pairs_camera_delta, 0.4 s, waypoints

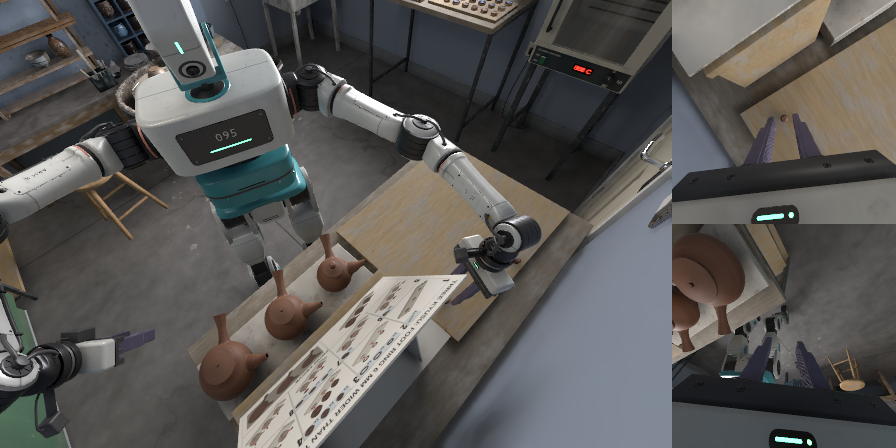R -430 243 651, 5 13 99, -99 11 4, 45. L 295 175 765, -16 60 78, -32 -78 54, 33. Base. Camera 836, -9 -54 -84

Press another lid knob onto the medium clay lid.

R: position x=+0 y=+0 z=+0 | L: position x=+0 y=+25 z=+33 rotation rx=+0.1 ry=+0.0 rz=+0.0 grip=+1 | base forward=+0 left=+0 turn_left=+0.0
